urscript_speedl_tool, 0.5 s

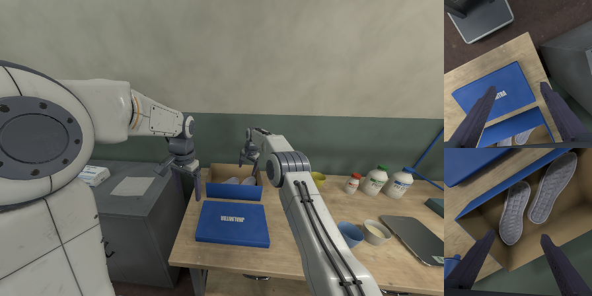R 138 503 662, -3 97 23, -76 -18 62, 74. L -116 382 369, -2 100 1, -90 -2 43, 71. Camera 1556, 0 49 87, 100 0 0

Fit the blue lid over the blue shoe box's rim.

speedl(in_tool([0.060, -0.096, -0.038, 0.00, 0.14, -0.67]), a=5) # right
rq_move(34) # right
speedl(in_tool([-0.013, 0.025, 0.100, -0.04, -0.02, 0.53]), a=5) # left
rq_move(44) # left
